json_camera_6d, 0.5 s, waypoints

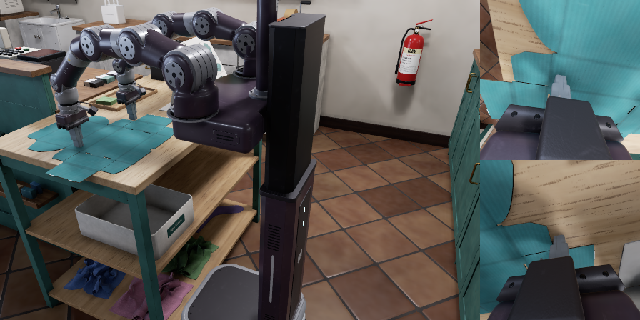R -451 -182 1545, 1 85 53, 42 -49 77, 0. L -575 -59 1304, 0 87 49, 40 -45 80, 0. Base. Camera 602, 0 -87 -49
{"right": {"position": [-0.451, -0.182, 1.545], "rotation": [-0.907, -0.214, 0.362, 0.420, -0.486, 0.766], "gripper": 0.000}, "left": {"position": [-0.575, -0.059, 1.304], "rotation": [-0.914, -0.201, 0.351, 0.405, -0.447, 0.798], "gripper": 0.000}, "base": [0.000, 0.000, 0.000]}

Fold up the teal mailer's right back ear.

{"right": {"position": [-0.464, -0.176, 1.542], "rotation": [-0.911, -0.221, 0.348, 0.412, -0.493, 0.766], "gripper": 0.000}, "left": {"position": [-0.575, -0.046, 1.313], "rotation": [-0.914, -0.208, 0.348, 0.405, -0.447, 0.797], "gripper": 0.000}, "base": [0.000, 0.000, -0.001]}
